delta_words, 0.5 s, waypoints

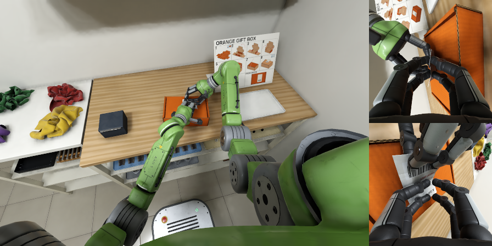R 23 585 541, -69 72 -4, -71 -66 24, 2, tips 18 -7 145, 18 11 146, -18 11 147, -18 -8 146. L 28 566 478, 31 44 84, -15 90 -42, 0, tips 18 6 145, 18 -7 146, -18 -4 145, -18 9 146. Base. Head -14 56. Camera 1567, 0 83 56, 100 0 0

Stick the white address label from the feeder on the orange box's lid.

R left 1 down 5 near 1 tipaway 0 open 10t501491504i500500500m500500500r500492502 L right 1 up 2 away 2 tipnear 1 tipleft 1 open 32t501522502i500485500m500482502r500518501 B500500500
